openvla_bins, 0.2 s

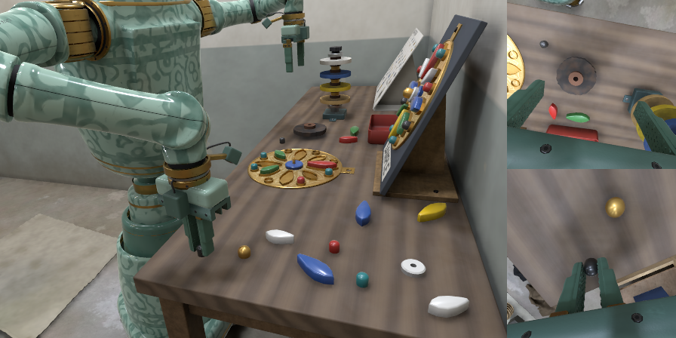R -86 125 580, 8 91 40, 82 16 -54, 16. L 135 -333 1127, 9 91 40, 40 -41 82, 110. Base. Camera 388, -8 -91 -41

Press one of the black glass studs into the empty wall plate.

138 102 146 128 128 128 18 128 128 128 128 128 128 255 128 128 128
